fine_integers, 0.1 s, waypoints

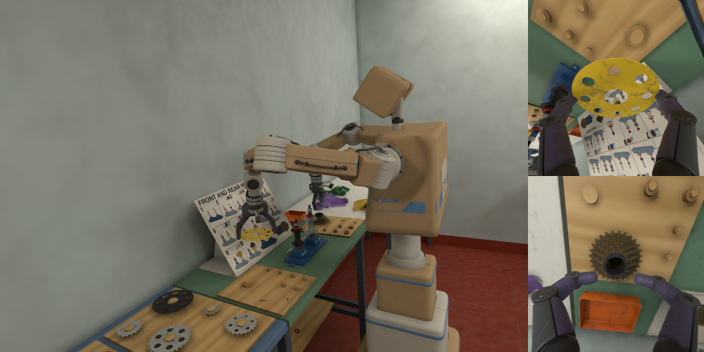R 482 -329 883, 0 0 -100, -8 100 0, 48, tips 0 -33 130, 0 32 130. L 467 267 983, 24 -25 -94, 73 68 1, 115, tips 0 66 147, 0 -66 147. Base. Camera -199 1174 1426, 54 -81 -20, -84 -53 -11
48239,-32851,88258,1282,-31374,-52,4827,0,-3290,13014,0,3197,13029,46734,26685,98314,11182,25764,-1911,11523,0,6616,14661,0,-6567,14725,0,0,0

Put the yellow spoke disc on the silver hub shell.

48255,-32852,88294,1206,-31437,-37,4814,0,-3233,13065,0,3207,13020,46000,23488,98903,11378,25690,-1949,10103,0,6011,14790,0,-5553,14935,25,-59,-8
